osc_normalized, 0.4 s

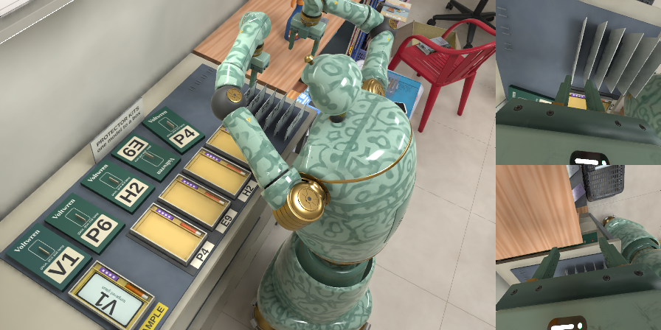R 421 -397 973, 0 0 -100, -100 -2 0, 75. L 496 -134 972, 0 0 -100, -100 -2 0, 26. Base. Camera 37 846 1898, 24 -58 -78, -86 -50 11

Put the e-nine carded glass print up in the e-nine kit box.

[0.000, 0.000, 0.000, 0.000, 0.000, 0.000, -0.36, 0.035, -0.025, -0.178, -0.004, -0.012, -0.001, 0.71, 0.000, 0.000, 0.000]
